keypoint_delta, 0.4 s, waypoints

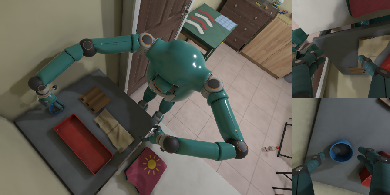R -405 881 359, -1 100 -8, 98 0 -20, 84, tips 0 -51 146, 12 50 147, -12 50 147. L 178 816 211, -25 87 43, -85 1 -52, 86, tips 0 52 146, 12 -51 147, -12 -50 147. Base. Camera 924, 17 86 48, 98 -20 0

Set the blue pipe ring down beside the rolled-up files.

R500518498506501500494501502t500506500i500497500m500497500 L500500500496500498504500502t500500500i500500500m500500500
